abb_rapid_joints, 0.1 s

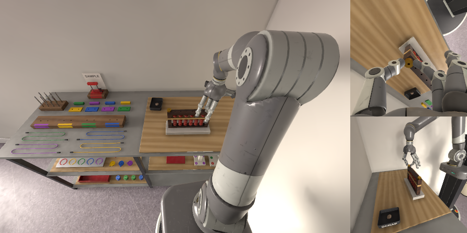R joints 19 14 3 107 -20 69 -167, 528 -143 216, 0 0 -100, -66 75 0, 19, tips 0 -22 176, 30 98 175, 0 21 177, -30 95 176. Torso joints 758. Base. Camera 17 145 774, 65 -10 -76, -15 -99 0
MoveAbsJ [19.3,13.9,2.6,107.0,-19.5,69.3,-166.8], vmax, fine, tool0;
g_MoveTo 19.3;
Set_thumb [0.0,-21.6,175.7];
Set_index [30.3,97.9,175.4];
Set_middle [0.0,21.0,177.1];
Set_ring [-30.3,94.6,176.3];
Set_torso [758.2];
Set_base [0.0,0.0,0.0];

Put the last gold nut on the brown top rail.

MoveAbsJ [17.5,14.2,0.5,106.6,-19.2,69.9,-151.6], vmax, fine, tool0;
g_MoveTo 4.3;
Set_thumb [0.0,-12.1,172.2];
Set_index [30.3,97.7,175.5];
Set_middle [0.0,6.0,172.6];
Set_ring [-30.3,95.0,176.1];
